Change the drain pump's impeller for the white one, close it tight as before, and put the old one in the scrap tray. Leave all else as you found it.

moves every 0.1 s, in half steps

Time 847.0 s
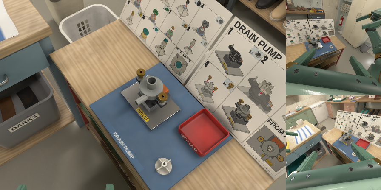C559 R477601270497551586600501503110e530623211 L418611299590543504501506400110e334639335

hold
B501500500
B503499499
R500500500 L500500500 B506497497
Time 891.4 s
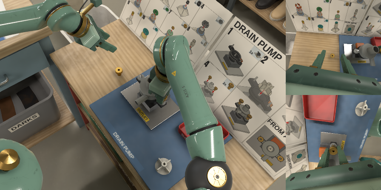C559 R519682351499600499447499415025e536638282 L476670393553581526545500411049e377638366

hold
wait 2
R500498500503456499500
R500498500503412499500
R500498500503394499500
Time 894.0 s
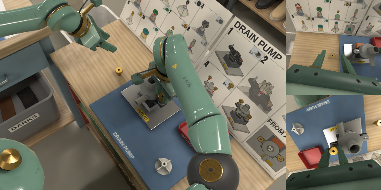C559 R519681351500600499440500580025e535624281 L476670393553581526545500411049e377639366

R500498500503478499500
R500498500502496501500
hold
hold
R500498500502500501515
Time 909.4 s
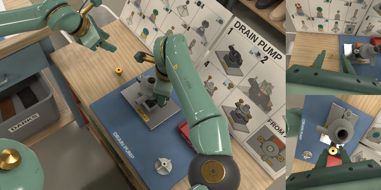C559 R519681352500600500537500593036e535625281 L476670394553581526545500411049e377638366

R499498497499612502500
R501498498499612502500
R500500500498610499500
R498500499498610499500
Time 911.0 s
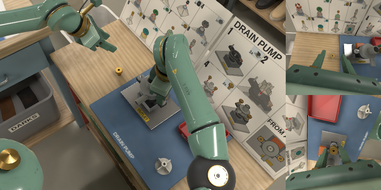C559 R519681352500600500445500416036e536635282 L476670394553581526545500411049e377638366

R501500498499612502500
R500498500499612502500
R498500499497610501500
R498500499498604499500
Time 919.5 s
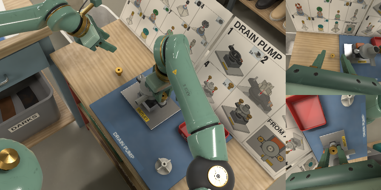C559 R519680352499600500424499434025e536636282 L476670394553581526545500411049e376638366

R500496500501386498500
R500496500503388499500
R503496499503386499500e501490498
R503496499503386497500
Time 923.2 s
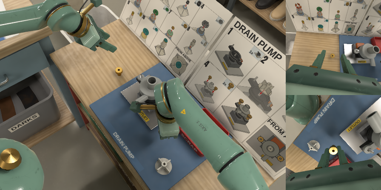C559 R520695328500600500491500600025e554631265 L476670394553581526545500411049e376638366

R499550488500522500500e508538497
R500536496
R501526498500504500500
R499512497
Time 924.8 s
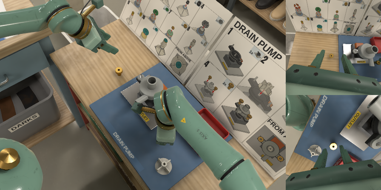C559 R520696326500600504511496599040e556633263 L478670391552581527545500411054e378638366

R513452495520556504500 L548496436
R516458494525566507500 L561494422501500498500
R518460495526570511500 L566494415
R516460494527570514505 L567494413501500498503
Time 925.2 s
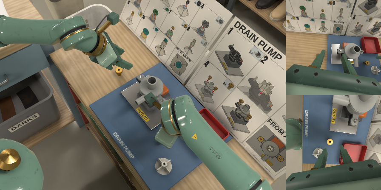C559 R523686325500598522557482580045e562633253 L491669374553580527545500411053e388637368

R516462494527570518500 L565494417
R516462494527568523500 L557492425
R517460496526566525500 L544494441e554480496
R515460496525564527504 L529498460e537488496
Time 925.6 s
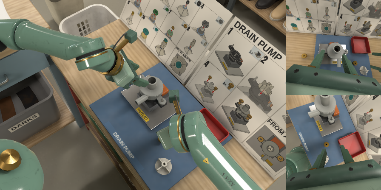C559 R527678324500591542591482538049e567637243 L502668360553580527545500411055e403633368

R513462495525560528500 L515498480e521498498
R513466495522554529500 Le504500500
R511474496518540523500
R506482496512526516500
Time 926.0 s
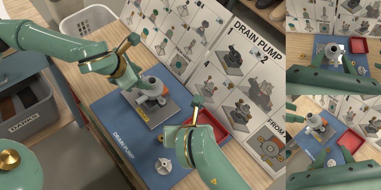C559 R530672323501584555600498502049e569641236 L503668359553580527545500411055e406633368

R503492499505512509500
R500496500
L498498499
hold
L500500500500500500503
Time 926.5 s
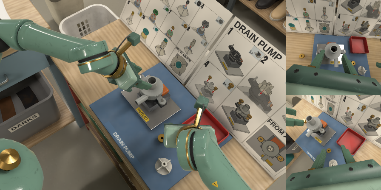C559 R530671323501583556600500499049e569641235 L503668359553580527545500411055e405633368

L511516505
L522530510500500500492
L526536511
L526536511
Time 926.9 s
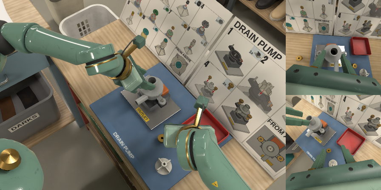C559 R530671323501583556600500499049e569641235 L507673361553580527545500411049e408636368

L522530510501500498497
L516524507
L509512504
hold
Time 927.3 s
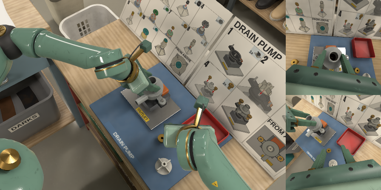C559 R530671323501583556600500499049e569641235 L511679362554580527545500411046e411639367

hold
L498500499500500500460
L498500499500500500460
L498500499500500500490
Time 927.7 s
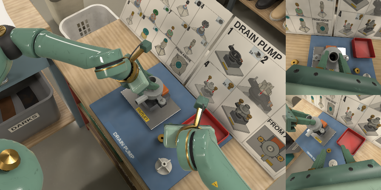C559 R530671323501583556600500499049e569641235 L511679362554580527545500411030e411639367

L498500499500500500490
L498500499500500500490
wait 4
L498486499
L498472499
L499462497
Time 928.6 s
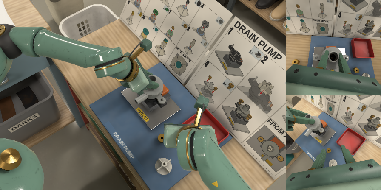C559 R530671323501583556600500499049e569641235 L511676362554580527545500411030e411638367

L499462497500500500500
L499468497
L499474497
L499484497
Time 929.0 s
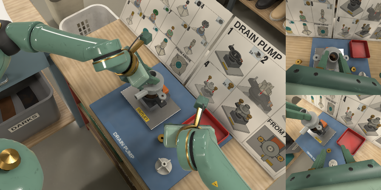C559 R530671323501583556600500499049e569641235 L511670362554580527545500411030e412634367

hold
hold
hold
hold
R487502519502502501505 L477498512
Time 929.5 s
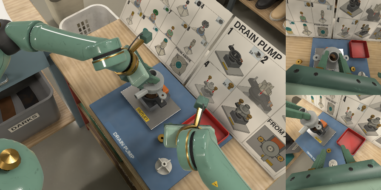C559 R530671323501583556600500499049e569641235 L511669362554580527545500411030e412634367

R476506540503504499503 L452498525
R462510562504506500500 L426498539
R454512574506508501500 L410498546
R451514581507508499500 L404500549
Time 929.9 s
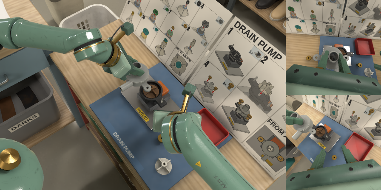C559 R523673336503582558600500495052e565642248 L497669370554580527545500411030e396636368

R448514582505508498503 L404500549
R449514580504508500500 L404498549
R455514572506506501500 L410498546
R467510555506504501500 L433500534
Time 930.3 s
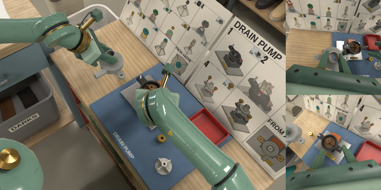C559 R513677353506580560599500489055e555644265 L477669380554580527545500411030e375638366

R478506536504504500500 L458498521
R490502517 L480498511
L492498503
hold
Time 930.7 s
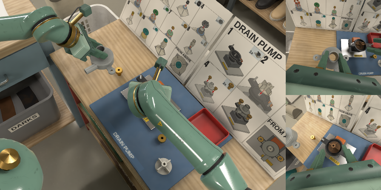C559 R510678358508579561599500488055e551644269 L471669384554580527545500411030e370639364

hold
hold
R501510512500500500481
R503522523500500500475
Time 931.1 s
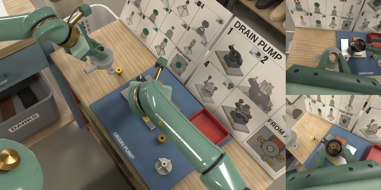C559 R510679360507579561599500488037e551645270 L471669383554580527545500411030e370639364

R500526524
R501522518
R502518514
R501516513
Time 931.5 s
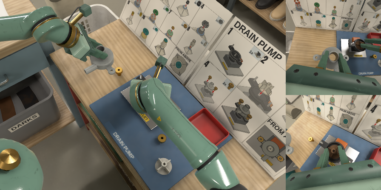C559 R510684364508579561599500488030e549648272 L471669384554580527545500411030e370639364

R501510507
R499502502500500500503
hold
R499498497502500501467
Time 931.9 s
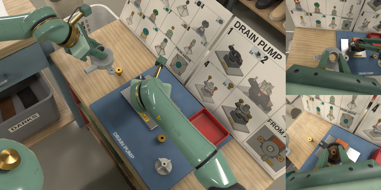C559 R510685365507579561599500488033e548649272 L471669384554580527545500411030e370639364

hold
hold
R500498500
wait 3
R500484500
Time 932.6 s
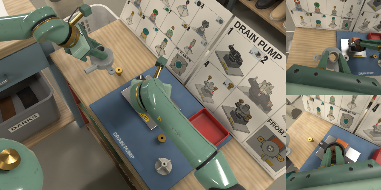C559 R510685364507578562599501488015e548649272 L471669384554580527545500411030e370639364

R500468500
R501456498
R499456497501500498500
R499462497
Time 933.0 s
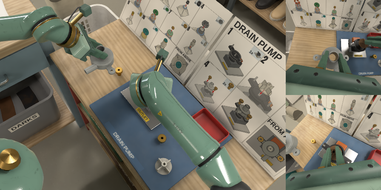C559 R510676364507578562599500488015e548645273 L471669384554580527545500411030e370639364

R498472499
R498486499
hold
hold
R517498486
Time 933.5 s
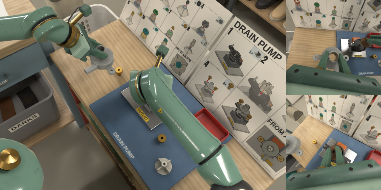C559 R510674365507578562599500488015e548642273 L471669384554580527545500411030e370639364

R537498470
R559498456
R572498446
R576498442
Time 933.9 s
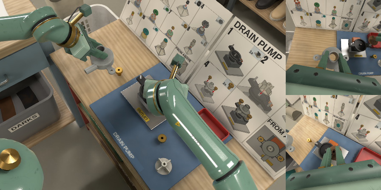C559 R522674356507578562599500488015e557643263 L471669384554580527545500411030e370639364

R579500439
R579502439
R579508439
R573530445
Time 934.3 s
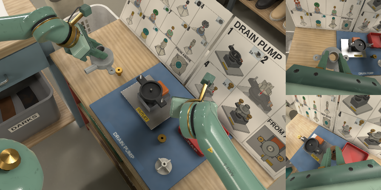C559 R539675343507578562599500488015e566645245 L471669384554580527545500411030e370639364

R565550452
R552564462
R539566471
R526554481
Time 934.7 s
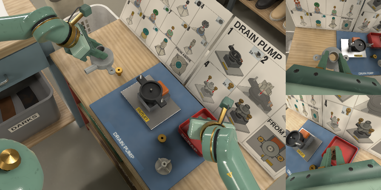C559 R550687335507578562599500488015e569653233 L471669384554580527545500411030e370639364

R516536488
R508518492
hold
hold
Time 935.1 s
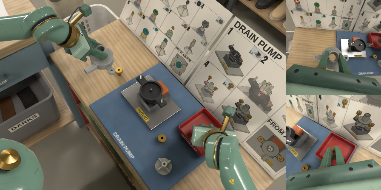C559 R553693333507578562599500488015e569655230 L471669384554580527545500411030e370639364

hold
R499516502
R499532502
R500538500
R500534500
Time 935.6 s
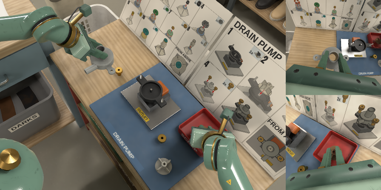C559 R553698333507578562599500488015e569658230 L471669384554580527545500411030e370639364

R498526499
R498518499
R501510498
hold
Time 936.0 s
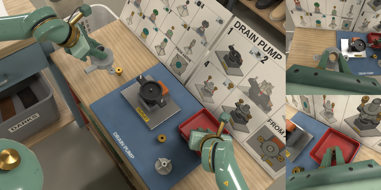C559 R553702333507578562599500488015e568660230 L471669384554580527545500411030e370639364

hold
hold
R499502497500502500515
hold
R500500500500500500500
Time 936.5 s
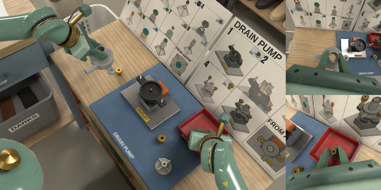C559 R553703333508578562599500487030e568661230 L471669384554580527545500411030e370639364

hold
R499486497
R497464492
R488446482500500500507
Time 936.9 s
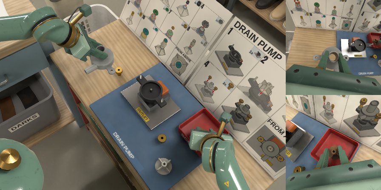C559 R553700332507578562599500488030e569659229 L471669384554580527545500411030e370639364

R475436467498500499500
R454452451496500500513
R434482436493502501500
R424508429491502500506
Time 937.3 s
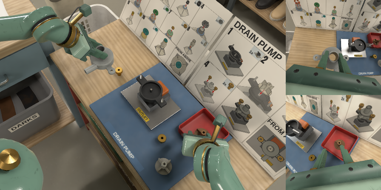C559 R543690323508580560599500487043e570654225 L471669384554580527545500411030e370639364

R420516428491502500500
R420518430490502502505
R422516433490502502500
R435514443493500501500
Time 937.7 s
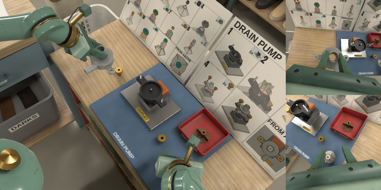C559 R527693308508583555599500485054e570654224 L471669384554580527545500411030e370639364

R454510460495500502500
R473506477
R487502490497500501500
R495502496498500499505
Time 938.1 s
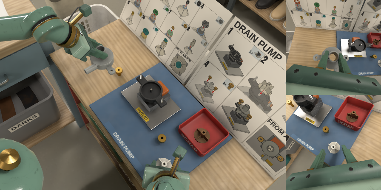C559 R520695303508584553599500485054e570655226 L471669384554580527545500411030e370639364

hold
hold
R500498500500500500497
hold
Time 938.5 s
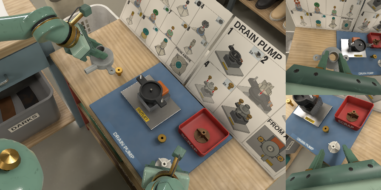C559 R520695303508585553599500485055e570655226 L471669384554580527545500411030e370639364

hold
hold
hold
R499514508500498500480
R499528517500496500475
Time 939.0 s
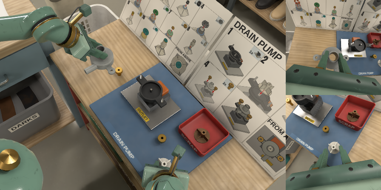C559 R520697304507585553599500486031e570656226 L471669383554580527545500411030e370639364

R503530519500496500500e497512507
R502524516500498500497
R501520513
R500518511
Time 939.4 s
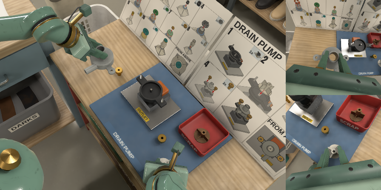C559 R521703307507585553599500487028e569658228 L471669384554580527545500411030e370639364

R500510504
R500502500
hold
R500500500500500500472
hold
